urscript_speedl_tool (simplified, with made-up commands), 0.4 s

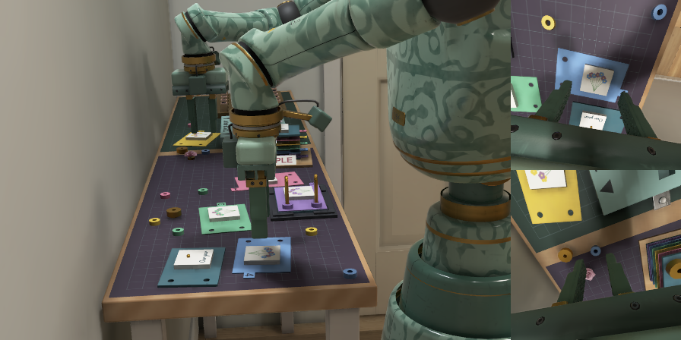R -124 347 1430, 1 100 0, 100 -1 -10, 30. L -9 346 885, 0 100 1, -5 1 -100, 66. Base. Camera 406, -1 30 95, 100 5 0

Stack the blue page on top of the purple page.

right: speedl(in_tool([0.000, 0.000, 0.000, 0.00, 0.00, 0.00]), a=5)
right: rq_move(187)
left: speedl(in_tool([0.001, 0.002, 0.036, 0.00, 0.00, 0.00]), a=5)
left: rq_move(101)
set_base([0.000, 0.000, 0.000])
